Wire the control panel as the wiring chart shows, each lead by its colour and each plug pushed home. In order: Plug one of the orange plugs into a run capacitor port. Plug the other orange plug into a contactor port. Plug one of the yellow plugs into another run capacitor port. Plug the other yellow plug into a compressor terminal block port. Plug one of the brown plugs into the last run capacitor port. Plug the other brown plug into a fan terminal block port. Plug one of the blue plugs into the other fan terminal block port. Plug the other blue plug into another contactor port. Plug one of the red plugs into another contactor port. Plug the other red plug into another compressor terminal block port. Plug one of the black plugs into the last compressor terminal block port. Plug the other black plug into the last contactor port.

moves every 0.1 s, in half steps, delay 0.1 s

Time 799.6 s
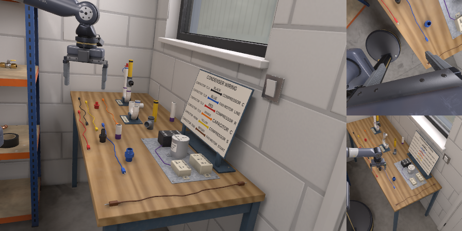C517 R427556481499600500600501504110e348470469

hold
B503499497
B512498490
R499500503 B524496479
B536493469
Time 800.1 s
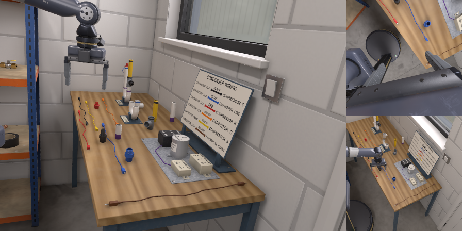C517 R428556482499600500600501501110e349470473

B546491461
B554489455
B559488449
B563486445
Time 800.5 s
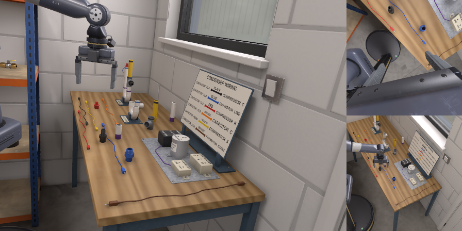C517 R435556490499600500599501490110e354470487

B562487446
B561487447
B558488450
B552489455
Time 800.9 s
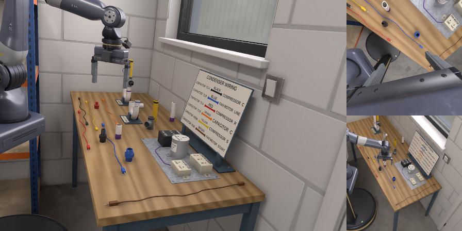C517 R446556500499600500596501472110e368470514

B544491463
B532494472
B521496482
B509498491
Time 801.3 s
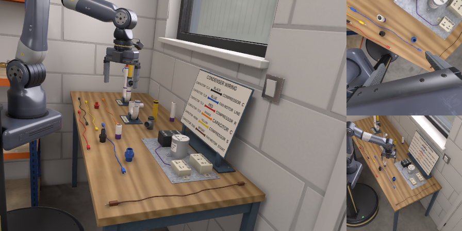C517 R453556505499600500593501463110e376470525

hold
hold
hold
hold
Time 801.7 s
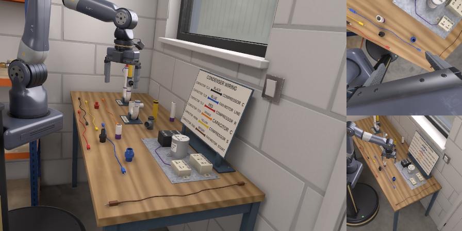C517 R453556504499600500593501463110e376470525

hold
hold
R498506511
R495514522497498499494
R493524540493494500500
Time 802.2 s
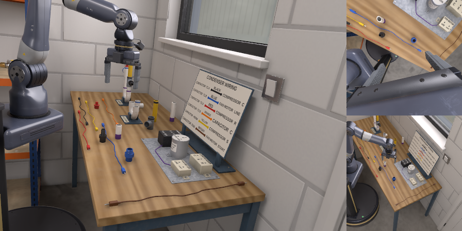C517 R453557506499600500593501464108e376470526

R490536559489488502481
R487550580482480505500
R483558592474472507480
R484560596471468507500
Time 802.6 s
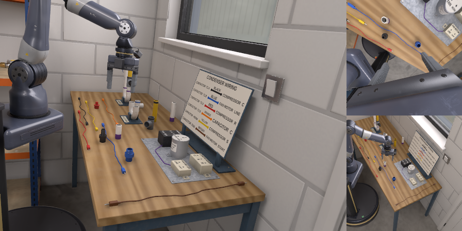C517 R451566520497599488597500475085e376470529

R484558594470470505480
R484560596471470502500
R483558595471470500480
R482560597471468500500
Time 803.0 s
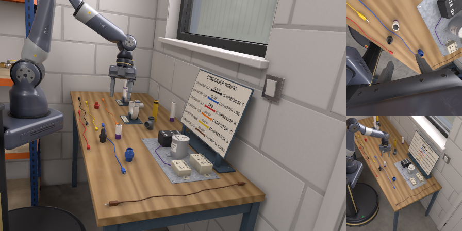C517 R446580543501593462600500501052e384473542

R483560595470468498487
R481562596469468496500
R483560595472470494500
R484558594474470493500
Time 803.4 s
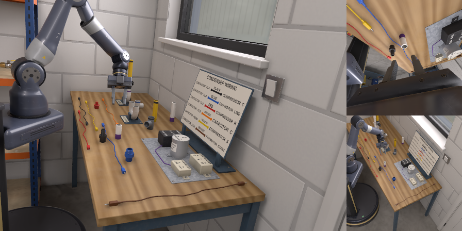C517 R443592561512583446598500522039e390478556

R483560595473470491500
R482560593474470489500
R482560590476472489500
R486550574486482493500
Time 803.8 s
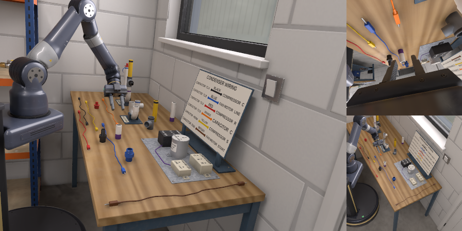C517 R440605581532569435590500543039e393491579

R490542554493492497500
R494538535497496499500
R498536518
R499526506502500499500
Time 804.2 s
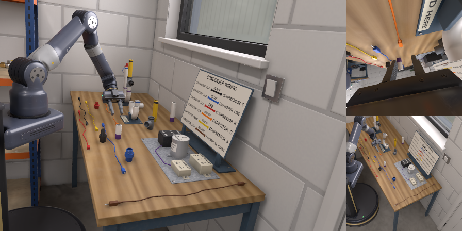C517 R438615592537564433587501549039e393505594

R500516500
hold
hold
hold
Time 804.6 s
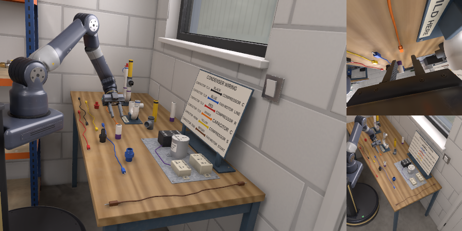C517 R438617593538564433587500549039e393506595

R499500498
hold
R498498497
hold
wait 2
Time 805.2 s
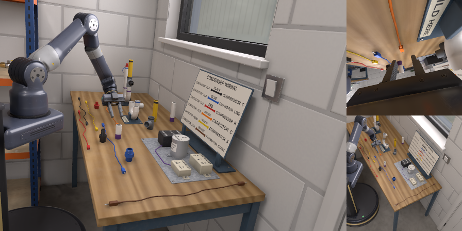C517 R437617592538564433587500549039e393506595

R501506494500500500496
R502516492500500500489
R502526492
R502534492500500500497
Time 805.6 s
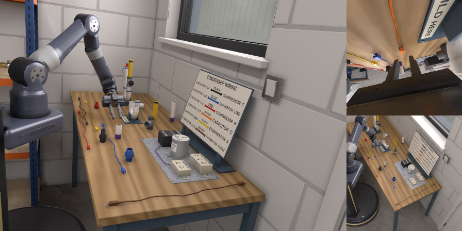C517 R438620591538564433587500549028e394507595

R502534492
R501528494
R501516497
R499508498
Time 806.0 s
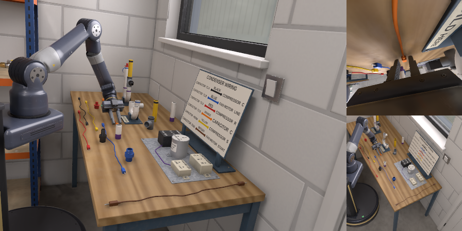C517 R438626590538564433587500549025e396512598

hold
hold
R501502497
R501500497501500502475
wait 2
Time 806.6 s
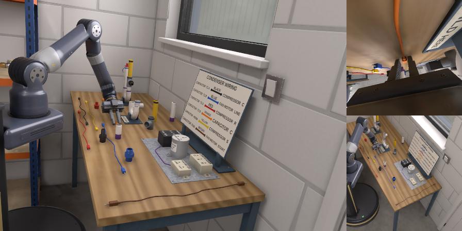C517 R438627590537564433587501549012e396512598

R502500499
R502498499
R501488497
R501474494
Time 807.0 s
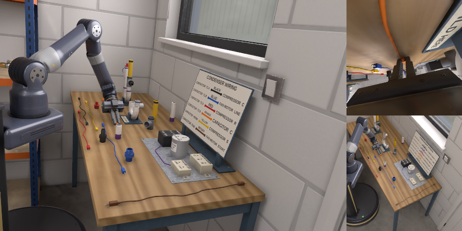C517 R438626590537564433587501549011e397512598

R504452483502500499500
R506432470504504502500
R510414453510514505500
R513406439517522508500
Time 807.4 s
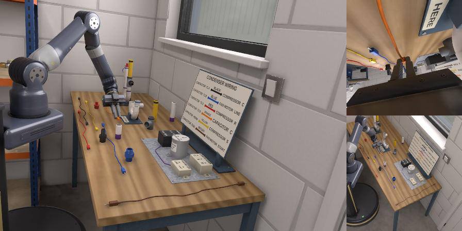C517 R439615586535566434588500547011e395504592

R515404431524530511500
R515406428528534510500
R515408428532536508500
R514410429533536507500
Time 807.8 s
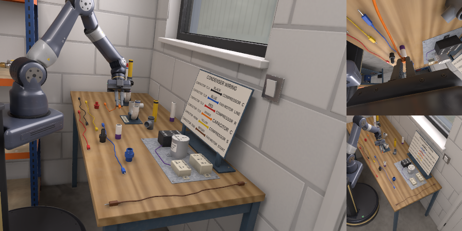C517 R443592570513582445597500522011e392482563

R515408428532536505500
R516408430531536504500
R516406430533538500500
R515408431532536498500
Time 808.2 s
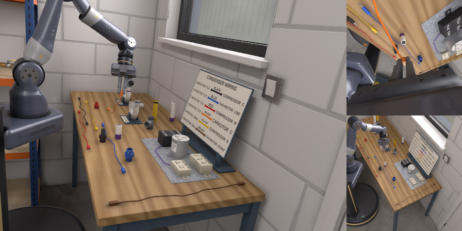C517 R446575556499593463600500498011e385474548

R513412432531534497500
R515418435530534495500
R517430441524530494500
R521440448522526493500
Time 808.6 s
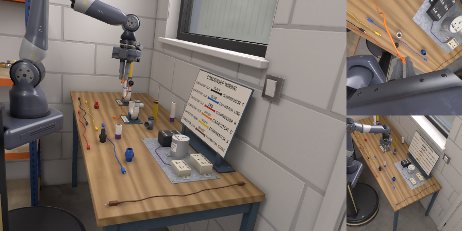C517 R450555541496599489595500470011e373469534

R528456455519522492500
R535470458516520492500
R542484466515520493500
R548496471515518493500
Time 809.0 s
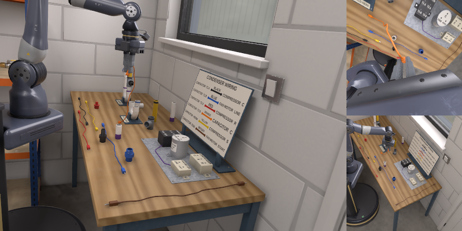C517 R456548533500600501590500457011e373469532

R554510477515518490500
R559524481517522489500
R570538486519528485500
R582552487523532480500
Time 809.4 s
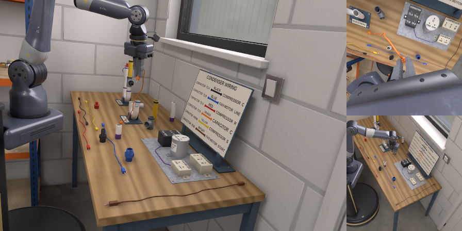C517 R471553528510598515580500440011e383472528

R592562488525534476500
R599566488524538475500
R602568489524540470500
R602568489523538469500
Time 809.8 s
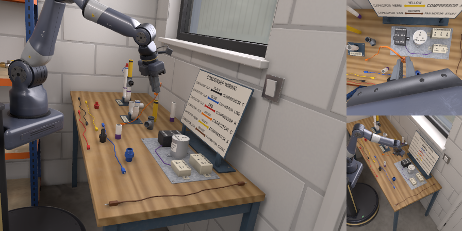C517 R492567525533591526561500421011e396478524

R599568488518536469500
R596568490515534471500
R588566493510526479500
R578564495506518487500
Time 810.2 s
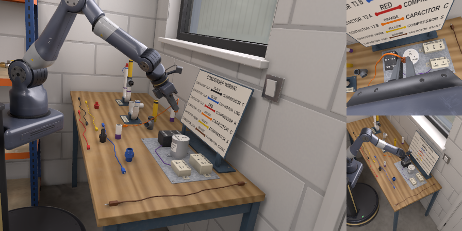C517 R510580522554580525542501409011e407484521

R558560501502508492500
R533556507
R517550508501500497500
R506542506
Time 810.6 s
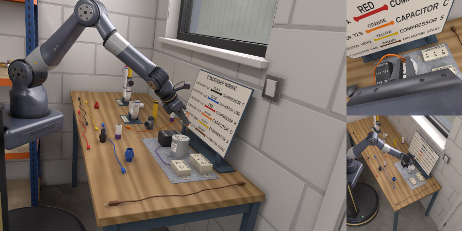C517 R521593522559577524537500407011e419495520

R502528503
R499514503
R498506501
hold
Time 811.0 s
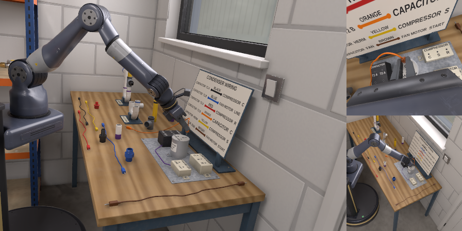C517 R522599523560577524537500407011e423498520

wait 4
R498496504
hold
hold
hold
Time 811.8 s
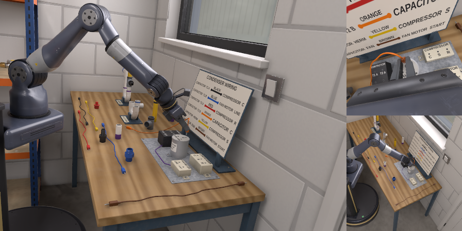C517 R522599523560577524537500407011e423498520

R498502501
R498504504
R497510507
R496514505
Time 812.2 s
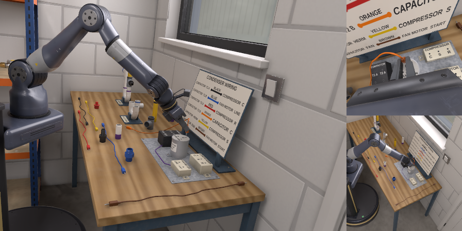C517 R522599523560577524537500407011e423499520

R497514502
R498512501
R500510500
R498508501
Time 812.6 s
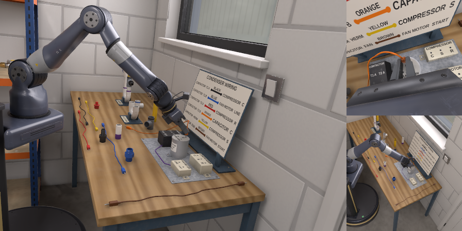C517 R522603524560576524537500407011e425500520

hold
hold
R498506501
R498512501
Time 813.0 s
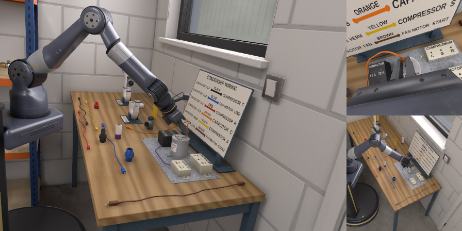C517 R522603524560576524537500407011e425501520

R498520501
R497524499
R498526501
R498524501
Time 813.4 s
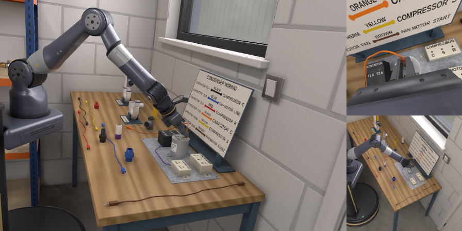C517 R522605524561576524537500407011e426502520

hold
hold
R497516502
R497510502
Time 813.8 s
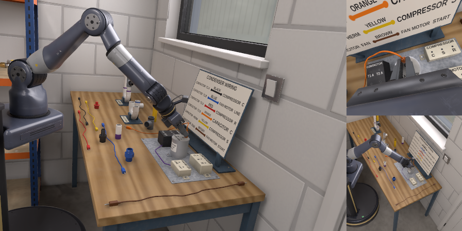C517 R522605524561575524537500407011e426502520

R497502502
R497496502
R497494502
hold
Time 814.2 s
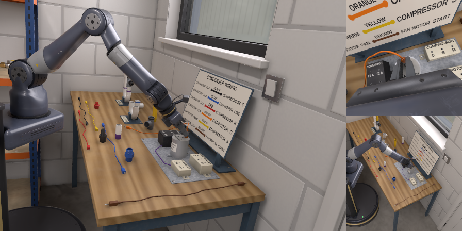C517 R522605524560576523536500407011e426502520

hold
R497494502500500500511
hold
R497496499
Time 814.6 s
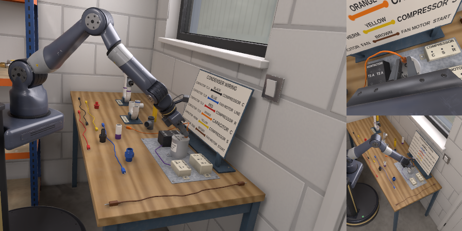C517 R522605524560577523536500407020e426501520

hold
R496494498
R491484497
R480474499
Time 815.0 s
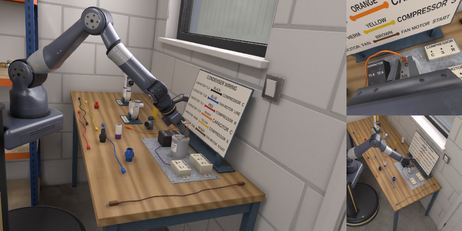C517 R521604524560577523536500407022e425501520

R468466502
R459466510
R450476523499502503500
R451486532497506507500
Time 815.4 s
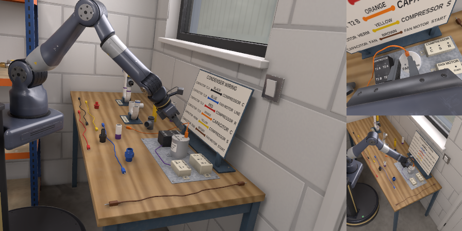C517 R514598525560577523536500407022e419495521

R459494532496510512500
R467500526495510515503
R474502522495512515500
R478502521495514515500
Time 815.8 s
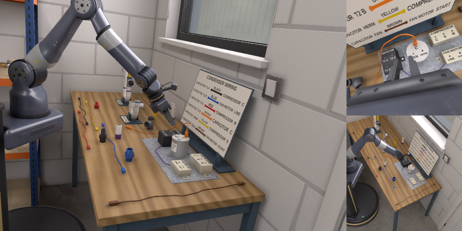C517 R506597531554582517530500405025e414489526

R478504521496514517500
R476504522496516519500
R475504524495518522500
R470506531496522527504
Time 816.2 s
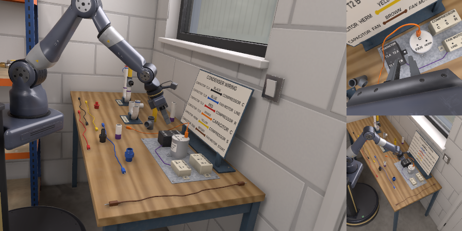C517 R501597536544589508519500402025e412488530

R463510538497528533500
R456512543500532536503
R451512546500534540500
R452514548503534541500
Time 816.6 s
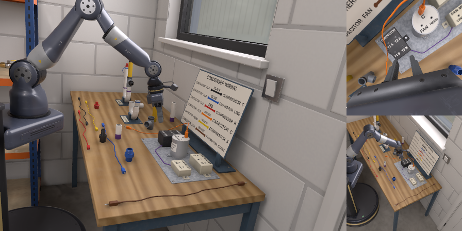C517 R491600545517598499494500400032e415490538

R452514548507532541500
R452514548509532540505
R452512548512534540500
R452512550513534539500
